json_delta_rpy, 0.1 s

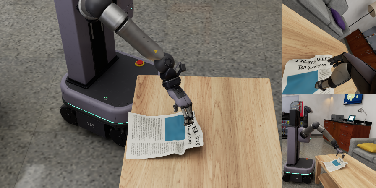R 561 -327 530, -1 -6 -100, 93 -37 2, 66, tips 13 0 105, 17 80 107, 3 79 105, -10 79 102. Camera 1108 -1379 1699, -42 61 -67, 85 53 -5

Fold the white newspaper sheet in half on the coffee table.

{"arm": {"position": {"x": 7.3, "y": 2.3, "z": -4.9}, "rotation": {"roll": 0.0, "pitch": -0.1, "yaw": -4.1}, "grip": 0.83, "thumb": {"thumb_x": 0.0, "thumb_y": -2.6, "thumb_z": -1.0}, "index": {"index_x": 1.0, "index_y": -2.2, "index_z": -0.2}}}
